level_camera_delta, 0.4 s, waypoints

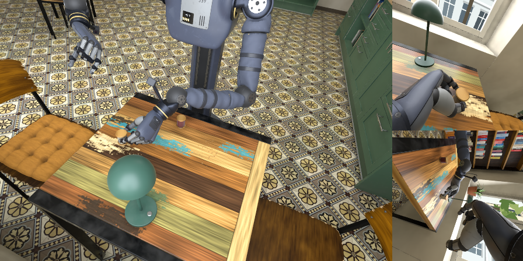R -348 407 632, -30 62 -73, 92 0 -38, 48, tips 15 4 125, 15 90 125, 6 44 74, -10 40 65, -22 39 59. L -196 551 460, -83 56 0, 0 0 100, 17, tips 15 -22 124, 15 -64 125, 7 -44 65, -10 -41 58, -21 -41 52. Camera 1374, 6 74 67, 100 -9 0

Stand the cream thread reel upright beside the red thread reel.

R500500500501501499501t500500500i500500500m500499499r500500500l500501499 L590500530500500500485t501492498i501506498m500500500r500500500l500500500
